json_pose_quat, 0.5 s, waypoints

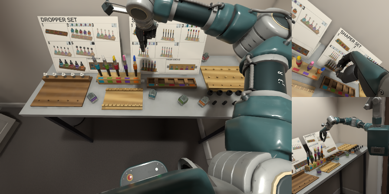R 578 -125 232, 0 0 -100, 94 -35 0, 9, tips 15 37 123, 23 61 125, 6 61 125, -10 43 56, -22 42 51. Base. Camera 122 -21 533, 53 -14 -83, -25 -97 0
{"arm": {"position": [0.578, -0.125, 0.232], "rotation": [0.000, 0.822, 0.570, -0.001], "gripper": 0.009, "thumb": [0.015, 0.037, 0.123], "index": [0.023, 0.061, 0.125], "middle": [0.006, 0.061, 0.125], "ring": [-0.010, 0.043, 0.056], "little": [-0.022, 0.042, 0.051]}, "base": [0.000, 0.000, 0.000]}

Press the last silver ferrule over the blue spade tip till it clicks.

{"arm": {"position": [0.591, -0.084, 0.229], "rotation": [-0.003, 0.822, 0.570, 0.002], "gripper": 0.000, "thumb": [0.016, 0.047, 0.120], "index": [0.023, 0.056, 0.123], "middle": [0.006, 0.056, 0.122], "ring": [-0.010, 0.044, 0.055]}}
